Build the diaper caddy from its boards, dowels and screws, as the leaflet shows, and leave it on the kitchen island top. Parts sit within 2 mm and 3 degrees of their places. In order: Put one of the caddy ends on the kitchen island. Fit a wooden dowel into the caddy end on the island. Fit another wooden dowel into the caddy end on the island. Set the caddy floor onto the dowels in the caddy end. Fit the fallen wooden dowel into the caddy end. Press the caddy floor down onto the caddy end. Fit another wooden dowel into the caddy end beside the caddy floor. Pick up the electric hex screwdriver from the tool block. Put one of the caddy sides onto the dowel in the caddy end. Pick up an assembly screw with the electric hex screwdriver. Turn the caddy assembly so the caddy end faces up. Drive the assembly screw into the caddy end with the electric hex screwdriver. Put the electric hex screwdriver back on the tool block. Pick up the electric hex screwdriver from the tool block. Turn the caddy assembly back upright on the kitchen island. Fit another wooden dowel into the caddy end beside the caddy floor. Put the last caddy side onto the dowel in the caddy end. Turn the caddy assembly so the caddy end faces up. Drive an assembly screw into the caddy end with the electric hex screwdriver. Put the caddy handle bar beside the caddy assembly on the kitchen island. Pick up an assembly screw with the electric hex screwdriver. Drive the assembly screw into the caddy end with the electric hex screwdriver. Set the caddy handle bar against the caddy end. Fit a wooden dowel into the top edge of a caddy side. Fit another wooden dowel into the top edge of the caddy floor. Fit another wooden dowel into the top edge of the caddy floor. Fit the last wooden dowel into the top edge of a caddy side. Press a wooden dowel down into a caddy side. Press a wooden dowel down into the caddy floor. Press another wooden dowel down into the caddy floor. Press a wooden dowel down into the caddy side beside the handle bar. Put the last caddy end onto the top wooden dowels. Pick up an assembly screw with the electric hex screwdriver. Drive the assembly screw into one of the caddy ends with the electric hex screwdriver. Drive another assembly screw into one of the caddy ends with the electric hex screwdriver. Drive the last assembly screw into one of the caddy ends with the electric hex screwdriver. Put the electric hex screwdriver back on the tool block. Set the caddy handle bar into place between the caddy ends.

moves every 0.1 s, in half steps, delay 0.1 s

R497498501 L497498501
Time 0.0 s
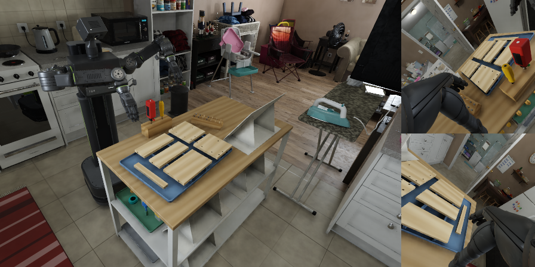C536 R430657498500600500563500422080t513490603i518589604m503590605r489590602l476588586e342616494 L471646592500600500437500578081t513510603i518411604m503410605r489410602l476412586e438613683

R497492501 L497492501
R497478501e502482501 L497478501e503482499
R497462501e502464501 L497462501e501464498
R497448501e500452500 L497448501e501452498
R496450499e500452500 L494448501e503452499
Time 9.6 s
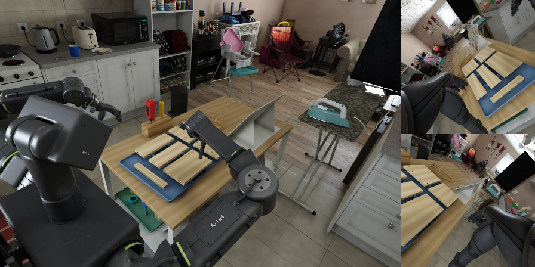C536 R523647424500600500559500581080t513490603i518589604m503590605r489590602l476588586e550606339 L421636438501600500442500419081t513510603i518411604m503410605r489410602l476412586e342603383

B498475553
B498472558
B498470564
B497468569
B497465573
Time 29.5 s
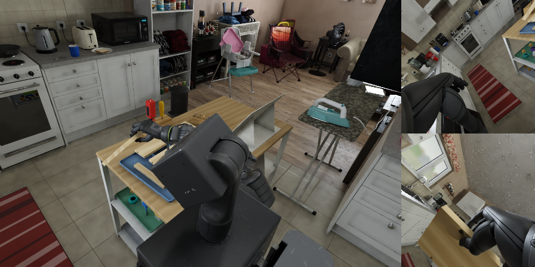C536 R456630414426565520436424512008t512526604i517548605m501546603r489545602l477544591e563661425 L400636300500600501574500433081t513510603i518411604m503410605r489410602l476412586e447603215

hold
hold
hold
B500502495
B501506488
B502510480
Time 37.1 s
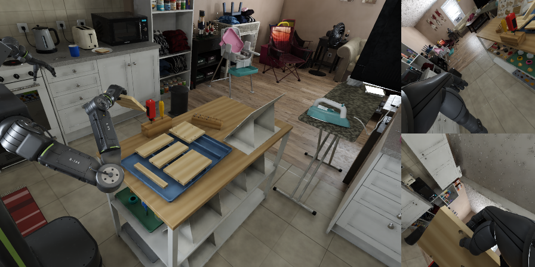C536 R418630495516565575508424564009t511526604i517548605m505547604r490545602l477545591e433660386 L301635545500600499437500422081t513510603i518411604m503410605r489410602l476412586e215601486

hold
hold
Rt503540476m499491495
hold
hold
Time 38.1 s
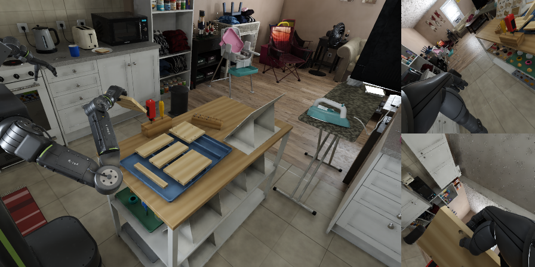C536 R418630493518564574510424564009t512526604i517548605m504547604r490545602l477545591e431660384 L303635547500600500435500424081t513510603i518411604m503410605r489410602l476412586e215602491

B502520469
B502525462
B503529456
B503533450
B504536444
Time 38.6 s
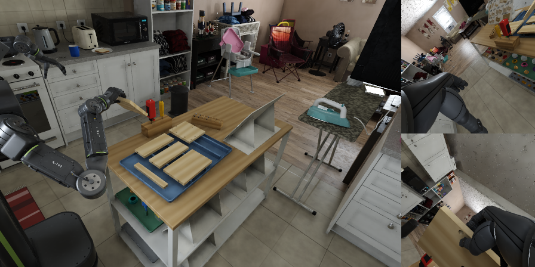C536 R419630487528564571519424562009t512526604i517547605m504547604r490545602l477545591e416660378 L312635557500600499425500434081t513510603i518411604m503410605r489410602l476412586e218602514

B504539439
B505542434
B506546430
B506549426
Rt504540476 B506551423
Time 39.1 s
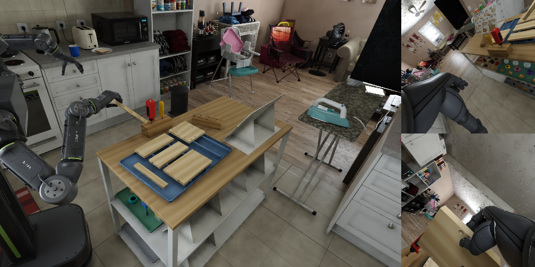C536 R419630477545564562534424555009t512526604i517548605m504547604r490545602l477545591e390660371 L332635570500600499411500455081t513510603i518411604m503410605r489410602l476412586e231602551

B507552419
B507554416
B507555414
B508556413
B508557413
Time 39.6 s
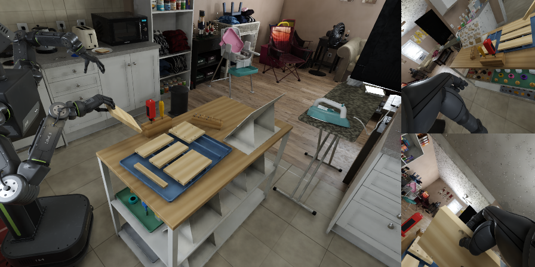C536 R416630464561564545549424543008t512526604i517548605m504547604r490545602l477544591e355660372 L361635579500600499401500484081t513510603i518411604m503410605r489410602l476412586e258602591

B508557412
B507557412
B508557412
L519502476502500501500 B508556414
L512500479500500500500 B508554417
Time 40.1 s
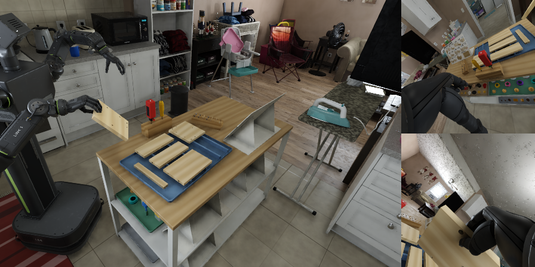C536 R408630453573565524560424525008t512526604i517548605m504547604r490545602l477544591e320660383 L391636580500600500401500516081t513510603i518411604m503410605r489410602l476412586e304601624

L498498492 B507553419
L490496500 B506551422
B506549425
L499500497 B505546429
B505543433
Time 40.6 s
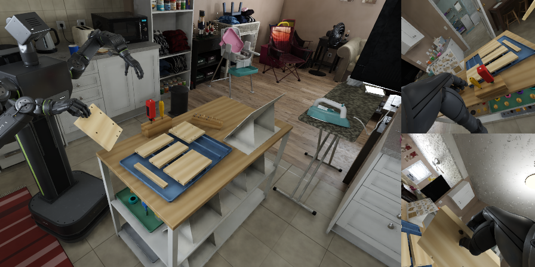C536 R397630445576564503564424508008t512526604i517548605m504547604r490545602l477544591e295660403 L417635571500600499410500543081t513510603i518411604m503410605r489410602l476412586e347602638

B504539439
B504536444
B504534449
B504530454
B503526460
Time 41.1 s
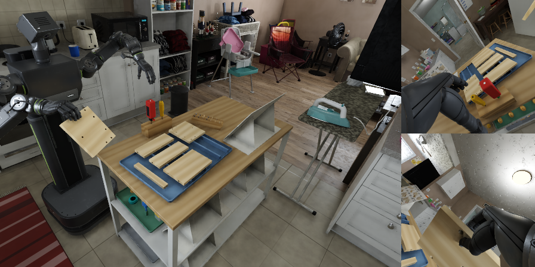C536 R391631442575565487565424495008t512526604i517548605m504547604r490545602l477544591e285661421 L436636561499600499420500560081t513510603i518411604m503410605r489410602l476412586e381603640

B502521467
B501517474
B501512481
B501508488
hold
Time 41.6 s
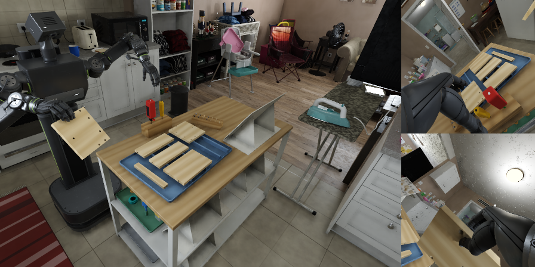C536 R387631440574565481564424489008t512526604i517548605m504547604r490545602l477544591e280661429 L442636555500600499426500567081t513510603i518411604m503410605r489410602l476412586e395603639

B499503498
B498506499
B497512497
B497517496
B495522495
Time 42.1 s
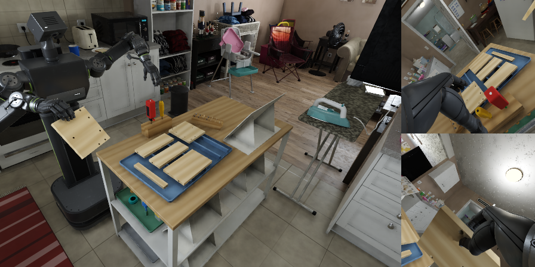C536 R387631443574564480563424488008t512526604i517548605m504547604r490545602l477544591e281661433 L444635557500600500426500568081t513510603i518411604m503410605r489410602l476412586e398603642

B494527494
Rt503540477r501493497l502497498 B493531493
B493536491
B492540490
B491545489
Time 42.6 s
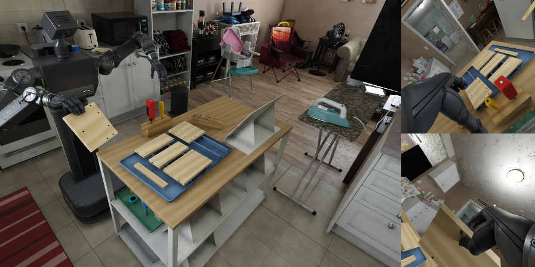C536 R393631455573564478563424486008t513526604i517548605m504546604r490544602l478543590e286661449 L453635568500600500428500570081t513510603i518411604m503410605r489410602l476412586e409603655

B490549489
B489553488
B488556487
B487559486
Rl501499500 B487562485
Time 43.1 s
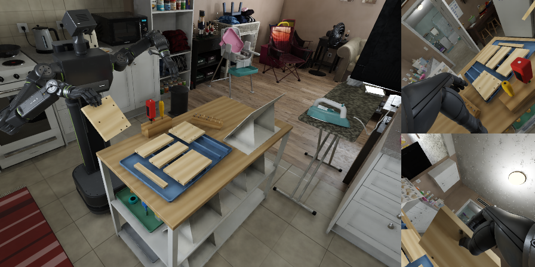C536 R404631477572564475562424483008t513526604i517548605m504546604r490544602l478543590e297661475 L469636586500600500431500573081t513510603i518411604m503410605r489410602l476412586e429603675

B487565484
B487567484
B486569484
B485570484
B485571483
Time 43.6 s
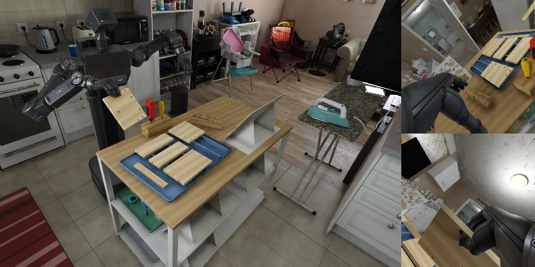C536 R418631502570565471561424480008t513526604i517548605m504546604r490544602l478544591e311661506 L489636608500600500436500577081t513510603i518411604m503410605r489410602l476412586e455603698

B486572483
B486573483
B485573483
B485573482
B485572483
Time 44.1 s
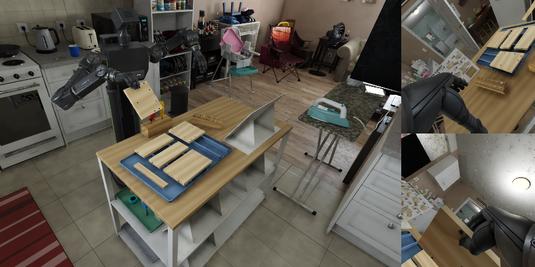C536 R436631528568565466560424476008t513526604i517548605m504546604r490544602l478544591e329661540 L513636629500600500441500581081t513510603i518411604m503410605r489410602l476412586e484603722

L496498502 B486571483
B486570484
B486568484
B486566484
B487564484
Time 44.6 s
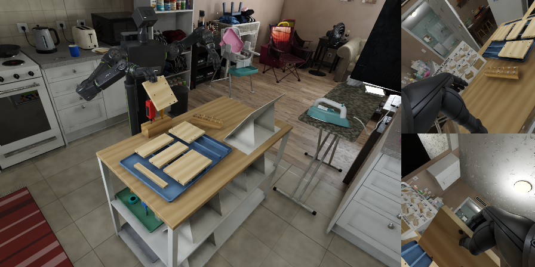C536 R454631553566565462559424472008t513526604i517548605m504546604r490544602l478544591e347661570 L537636649499600500446500584081t513510603i518411604m503410605r489410602l476412586e514603743

B488561486
B488557487
B489554487
B489551488
B490547489
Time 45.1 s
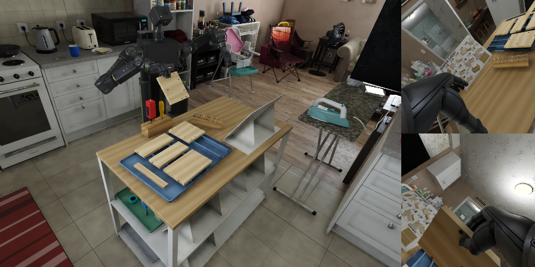C536 R469631571564565459557424470008t513526604i517548605m504546604r490544602l478544591e364661594 L557636663499600500450500587081t513510603i518411604m503410605r489410602l476412586e539603758

B491543490
B492538491
B493534492
B494529493
B495524494
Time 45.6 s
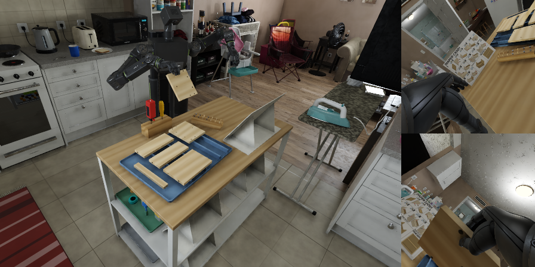C536 R480631584563565457556424468008t513526604i517548605m504546604r490544602l478544591e376661609 L571636673499600500453500588081t513510603i518411604m503410605r489410602l476412586e555603768

B496519495
B497514496
Ri499478488r501493496l500498499 B498509498
hold
hold
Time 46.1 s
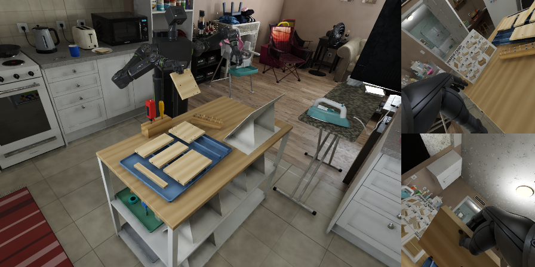C536 R484631588562565456556424467008t513526604i517548605m504546604r490544602l477543590e380661615 L576636676499600500454500589081t513510603i518411604m503410605r489410602l476412586e561603771

hold
R512512501501500498500
R531526504503502499500
R556544514506502499500
R571552525504500501500
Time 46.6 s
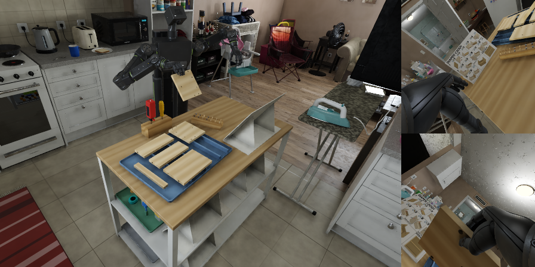C536 R488635588562565457555424465008t513526604i517548605m504546604r490544602l477543590e385665614 L576636675500600500454500589081t513510603i518411604m503410605r489410602l476412586e561603771

R580556539503498499500
R581554549500496500500r501494497l502498499
R579552555
R579552557498496499500
R579552557499498497500
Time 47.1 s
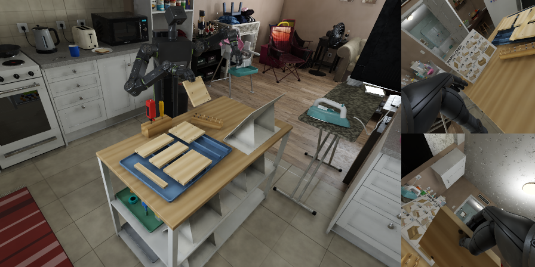C536 R506647597563566459556425465008t513526604i517548605m504546604r490544602l478543590e402677618 L576636675500600500454500589081t513510603i518411604m503410605r489410602l476412586e561603771

R578554556
R577554558e572544543
R575556557e569540545
R575556557498502499500e568538549
R575558557
